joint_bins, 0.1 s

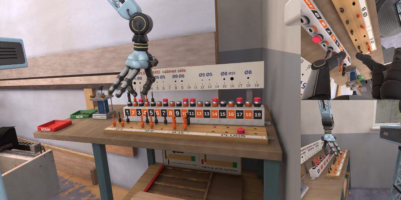R joints 13 50 -38 114 62 44 130, 515 -363 162, 9 15 -98, -72 70 4, 29, tips 0 -27 176, 30 123 158, 0 25 178, -30 124 157. Torso joints 677. Base. Camera -398 -556 311, 97 16 -20, 14 -98 -10

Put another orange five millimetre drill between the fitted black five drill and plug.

129 125 133 138 135 120 118 49 128 128 128 128 128 128 128 128 128 128 128 128 128 128 128 128
